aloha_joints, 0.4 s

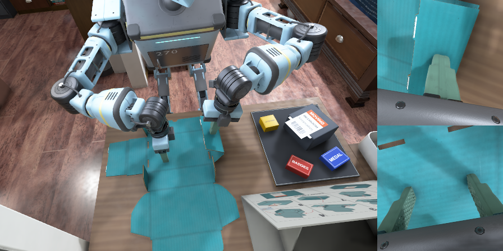R joints 118 27 -82 95 83 -95 -22, 540 -102 15, 0 0 -100, -100 1 0, 70. L joints 133 29 -90 95 -77 80 -115, 541 72 97, -1 -24 -97, 1 97 -24, 0. Torso joints 255. Base. Camera 965 -24 708, -60 2 -80, 13 99 -7
[2.327, 0.512, -1.574, 1.657, -1.348, 1.405, -2.011, 0.00, 2.052, 0.465, -1.429, 1.661, 1.444, -1.655, -0.377, 0.64, 0.255, 0.000, 0.000, 0.000]

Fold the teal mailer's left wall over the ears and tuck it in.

[2.500, 0.337, -1.609, 1.501, -1.281, 1.630, -1.980, 0.00, 2.061, 0.471, -1.462, 1.667, 1.442, -1.625, -0.372, 0.64, 0.253, 0.000, 0.000, 0.000]
